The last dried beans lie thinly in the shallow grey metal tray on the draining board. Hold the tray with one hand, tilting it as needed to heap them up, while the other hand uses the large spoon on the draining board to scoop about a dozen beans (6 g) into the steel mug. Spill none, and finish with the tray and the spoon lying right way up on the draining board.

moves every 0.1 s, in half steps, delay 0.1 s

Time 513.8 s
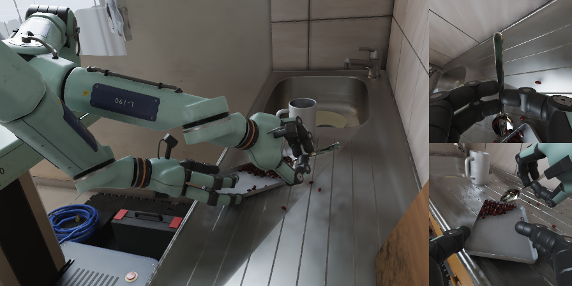C528 R488614415583542536544490411085t500440676i515532676m485565677e412509345 L534605416571557542494564423000t500512659i515490660m485492661e397540413

hold
hold
hold
Lm500504497
hold
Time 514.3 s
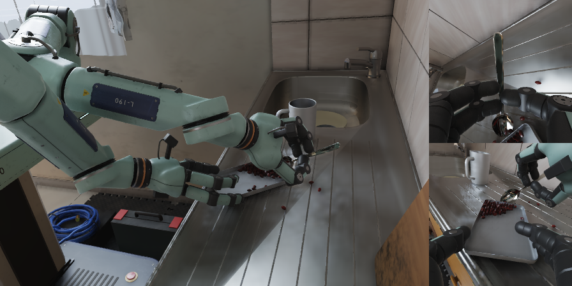C528 R488614415583542536544490411085t500440676i515532676m485565677e412509345 L534605416571557542494564423000t500512659i515490660m485492661e397540413

hold
hold
hold
hold
hold
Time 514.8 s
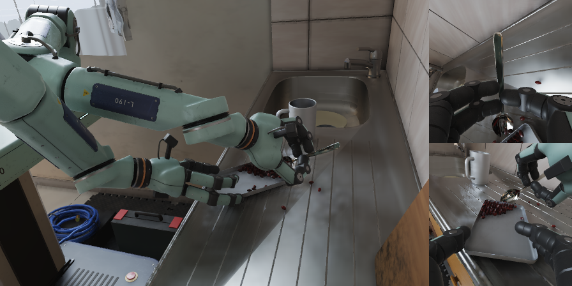C528 R488614415583542536544490411085t500440676i515532676m485565677e412509345 L534605416571557542494564423000t500512659i515490660m485492661e397540413

hold
hold
hold
hold
hold
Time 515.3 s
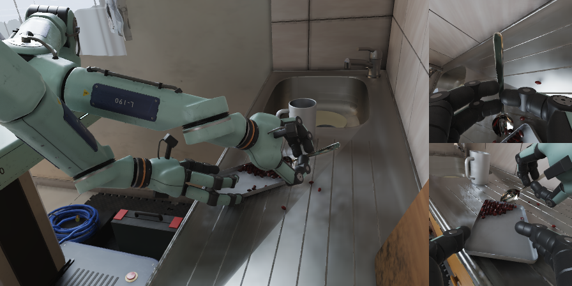C528 R488614415583542536544490411085t500440676i515532676m485565677e412509345 L534605416571557542494564423000t500512659i515490660m485492661e397540413

L498500505498500505500
L501502506496500511500
L506504508492500515500
L508504507490500520500
L509504509491500522500
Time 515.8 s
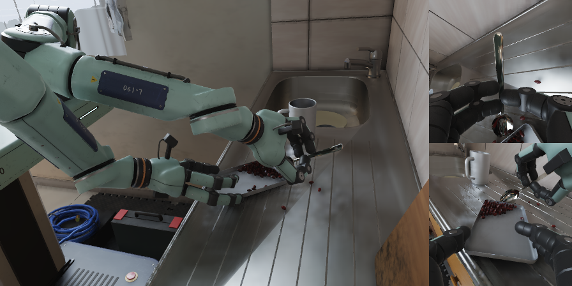C528 R488614415583542536544490411085t500440676i515532676m485565677e412509345 L536606417564566539488559420000t500512659i515490660m485492660e403533415

L509504509491500522500
L509504509488500521500
L509504509488500521500
L507504510491500522500
L507506510491498522500
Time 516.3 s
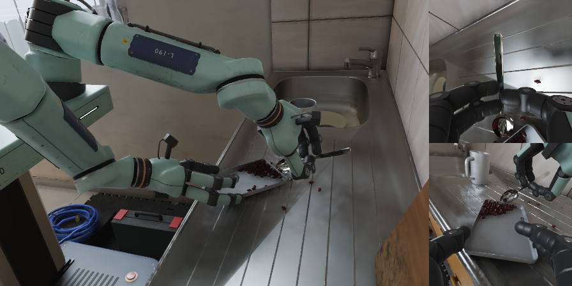C528 R488614415583542536544490411085t500440676i515532676m485565677e412509345 L538608419550580533477549416000t500511659i515490660m485492660e416523422

L505508515489498523500
L504508522489498523500
L501510533490496525500
L499510543493494526500
L495512549494492525500
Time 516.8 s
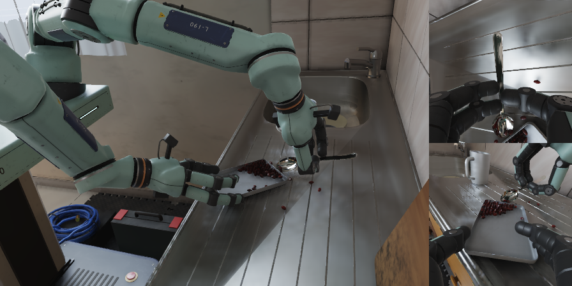C528 R488614415583542536544490411085t500440676i515532676m485565677e412509345 L541609419534590526469536412000t500511659i515490660m485492660e428520431

L490516552497490521500
L483520553
L478522555
hold
hold
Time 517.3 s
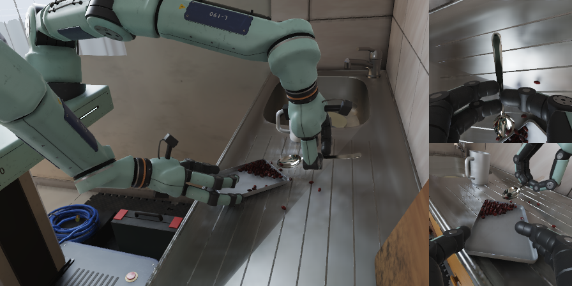C528 R488614415583542536544490411085t500440676i515532676m485565677e412509345 L542608420526594522467530411000t500511659i515489661m485492660e437521438

hold
hold
hold
L479522553
hold
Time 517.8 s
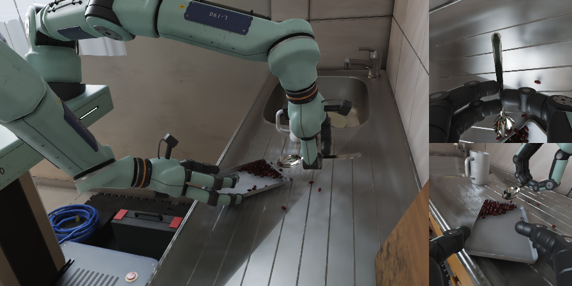C528 R488614415583542536544490411085t500440676i515532676m485565677e412509345 L542608420526594522467530411000t500511659i515489661m485492660e437521438

hold
L479520553
hold
hold
hold
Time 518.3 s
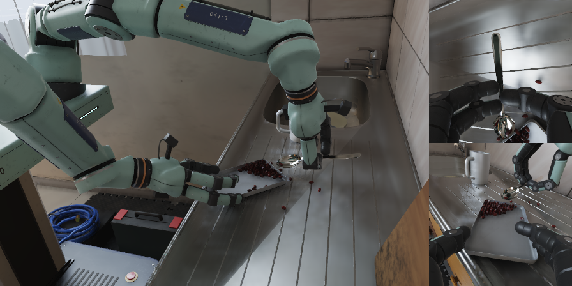C528 R488614415583542536544490411085t500440676i515532676m485565677e412509345 L542608420526594522467530411000t500511659i515489661m485492660e437521438

hold
hold
hold
hold
hold
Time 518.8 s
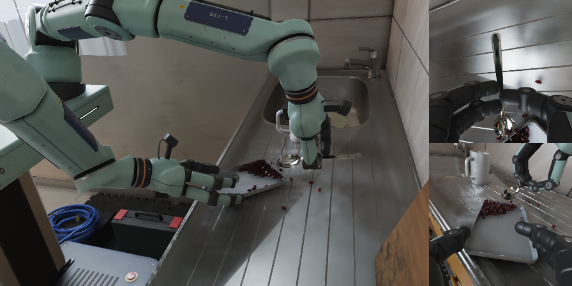C528 R488614415583542536544490411085t500440676i515532676m485565677e412509345 L542608420526594522467530411000t500511659i515489661m485492660e437521438

hold
hold
hold
hold
hold
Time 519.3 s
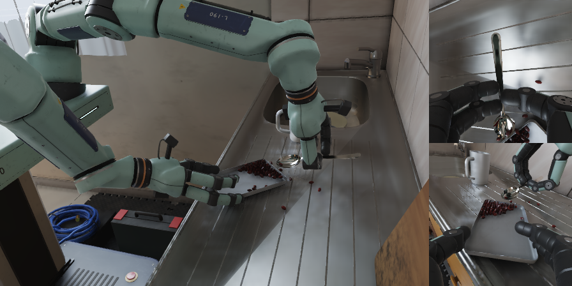C528 R488614415583542536544490411085t500440676i515532676m485565677e412509345 L542608420526594522467530411000t500511659i515489661m485492660e437521438

hold
hold
hold
hold
hold
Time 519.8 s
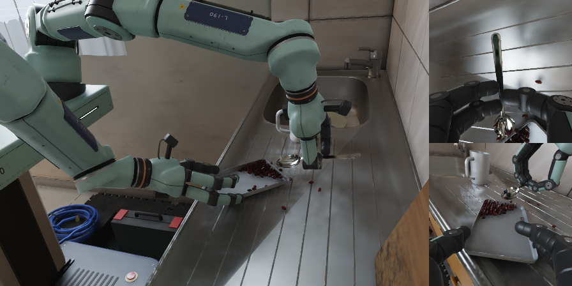C528 R488614415583542536544490411085t500440676i515532676m485565677e412509345 L542608420526594522467530411000t500511659i515489661m485492660e437521438

hold
hold
hold
hold
hold
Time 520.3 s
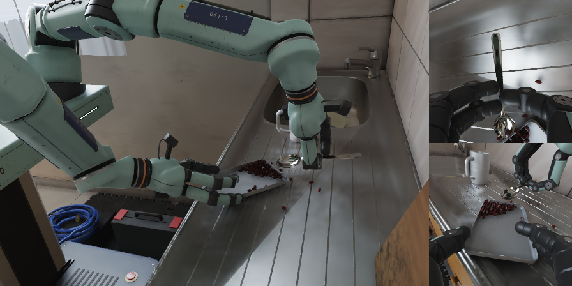C528 R488614415583542536544490411085t500440676i515532676m485565677e412509345 L542608420526594522467530411000t500511659i515489661m485492660e437521438

hold
hold
hold
hold
hold
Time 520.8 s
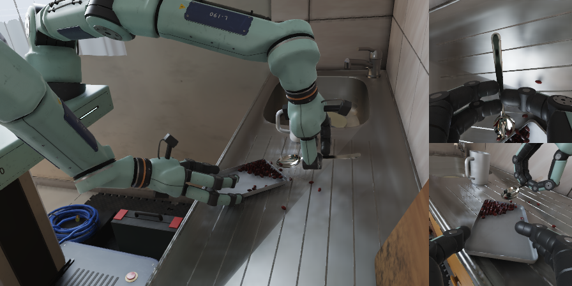C528 R488614415583542536544490411085t500440676i515532676m485565677e412509345 L542608420526594522467530411000t500511659i515489661m485492660e437521438

hold
hold
hold
hold
hold
